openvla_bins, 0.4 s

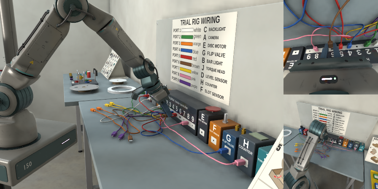R 113 79 1044, 48 81 34, -27 -24 93, 15. Base. Camera 1237, 0 -97 -24

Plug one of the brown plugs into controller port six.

140 134 135 128 122 127 0 128 128 128
